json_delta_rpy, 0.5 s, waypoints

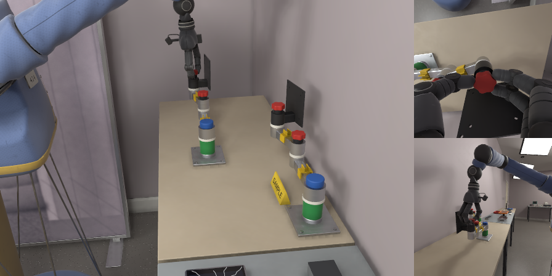R 683 216 207, 8 -2 -100, 28 96 1, 27, tips 0 -25 157, 15 25 160, -15 25 160. Base. Camera 446 -1354 712, 16 88 -44, 98 -19 -3

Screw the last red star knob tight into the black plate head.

{"arm": {"position": {"x": -1.3, "y": -0.6, "z": 2.0}, "rotation": {"roll": -1.0, "pitch": -7.3, "yaw": -0.1}, "grip": 0.24, "thumb": {"thumb_x": 0.0, "thumb_y": -4.0, "thumb_z": 0.4}, "index": {"index_x": 0.0, "index_y": 4.5, "index_z": 0.2}, "middle": {"middle_x": 0.0, "middle_y": 4.9, "middle_z": -0.6}}}
